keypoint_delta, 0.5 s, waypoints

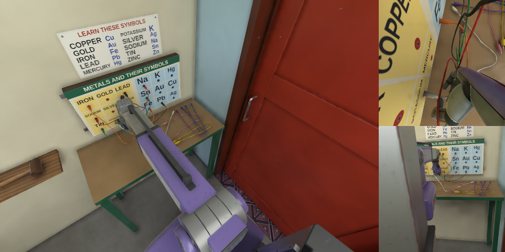R -403 746 672, -79 61 6, 60 76 26, 8, tips 18 28 104, 18 67 105, 6 36 87, -9 31 78, -19 32 71. Base. Camera 855, 0 74 67, 100 0 0

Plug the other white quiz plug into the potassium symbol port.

R544502462496496499502502501t499497500i499502500m500500499r500499499l500500499
